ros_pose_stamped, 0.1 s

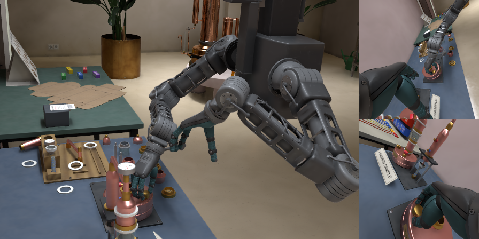R 467 76 90, 0 -1 -100, 82 57 0, 33, tips 15 23 124, 24 71 125, 6 71 126, -10 40 66. L 390 299 332, 0 -1 -100, -58 82 -1, 96, tips 15 12 123, 21 -106 124, 4 -106 125, -13 -107 122. Base. Camera 839 1360 851, -33 -88 -35, -94 33 5
right_pose: {position: {x: 0.4673, y: 0.0757, z: 0.0898}, orientation: {x: 0.464, y: 0.886, z: -0.004, w: 0.004}}
right_gripper: {position: 0.0330}
right_thumb: {thumb_x: 0.0147, thumb_y: 0.0230, thumb_z: 0.1241}
right_index: {index_x: 0.0239, index_y: 0.0707, index_z: 0.1253}
right_middle: {middle_x: 0.0059, middle_y: 0.0713, middle_z: 0.1255}
right_ring: {ring_x: -0.0101, ring_y: 0.0401, ring_z: 0.0656}
left_pose: {position: {x: 0.3899, y: 0.2992, z: 0.3322}, orientation: {x: 0.302, y: -0.953, z: 0.003, w: 0.001}}
left_gripper: {position: 0.0960}
left_thumb: {thumb_x: 0.0151, thumb_y: 0.0120, thumb_z: 0.1231}
left_index: {index_x: 0.0211, index_y: -0.1057, index_z: 0.1242}
left_middle: {middle_x: 0.0040, middle_y: -0.1062, middle_z: 0.1253}
left_ring: {ring_x: -0.0125, ring_y: -0.1069, ring_z: 0.1215}
base: {forward: 0.0000, left: 0.0000, turn_left: 0.000}

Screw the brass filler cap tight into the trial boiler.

right_pose: {position: {x: 0.4673, y: 0.0759, z: 0.0898}, orientation: {x: 0.265, y: 0.964, z: 0.001, w: 0.000}}
right_thumb: {thumb_x: 0.0140, thumb_y: 0.0234, thumb_z: 0.1242}
right_index: {index_x: 0.0239, index_y: 0.0708, index_z: 0.1253}
right_middle: {middle_x: 0.0059, middle_y: 0.0712, middle_z: 0.1256}
left_pose: {position: {x: 0.3898, y: 0.2995, z: 0.3324}, orientation: {x: 0.302, y: -0.953, z: 0.002, w: 0.001}}
